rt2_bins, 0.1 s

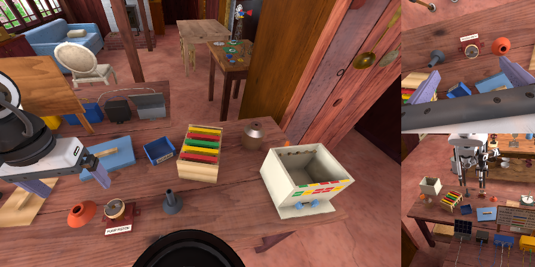R 453 219 285, 0 0 -100, 0 100 0, 110. Base. Camera 250 -14 600, 70 -12 -70, -17 -99 0

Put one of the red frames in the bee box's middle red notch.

0 128 128 128 128 128 128 0 130 131 127
